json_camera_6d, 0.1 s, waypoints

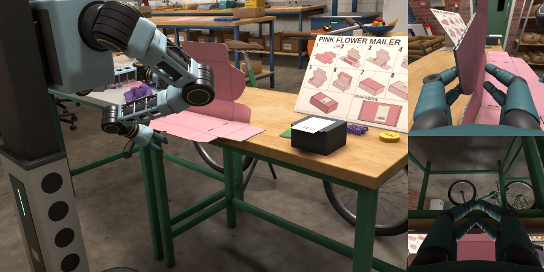R -147 33 1371, 60 38 70, -68 -21 70, 0, tips 18 -5 131, 19 8 130, -19 6 130, -19 -7 130. L -89 -214 1593, 83 29 -48, -56 36 -75, 30, tips 18 23 131, 19 -24 131, -19 -23 131, -19 22 131. Base. Camera 1282, -7 -93 -35
{"right": {"position": [-0.147, 0.033, 1.371], "rotation": [-0.412, 0.902, -0.131, -0.682, -0.209, 0.701], "gripper": 0.000, "thumb": [0.018, -0.005, 0.131], "index": [0.019, 0.008, 0.130], "middle": [-0.019, 0.006, 0.130], "ring": [-0.019, -0.007, 0.130]}, "left": {"position": [-0.089, -0.214, 1.593], "rotation": [0.042, -0.887, -0.461, -0.561, 0.361, -0.746], "gripper": 0.030, "thumb": [0.018, 0.023, 0.131], "index": [0.019, -0.024, 0.131], "middle": [-0.019, -0.023, 0.131], "ring": [-0.019, 0.022, 0.131]}, "base": [0.000, 0.000, 0.000]}

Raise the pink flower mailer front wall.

{"right": {"position": [-0.147, 0.033, 1.372], "rotation": [-0.417, 0.899, -0.133, -0.679, -0.211, 0.704], "gripper": 0.000, "thumb": [0.018, -0.003, 0.130], "index": [0.019, 0.004, 0.129], "middle": [-0.019, 0.003, 0.129], "ring": [-0.019, -0.003, 0.129]}, "left": {"position": [-0.166, -0.233, 1.638], "rotation": [0.036, -0.732, -0.680, -0.556, 0.551, -0.623], "gripper": 0.079, "thumb": [0.018, 0.052, 0.131], "index": [0.019, -0.053, 0.131], "middle": [-0.019, -0.053, 0.131], "ring": [-0.019, 0.053, 0.131]}, "base": [0.000, 0.000, 0.000]}
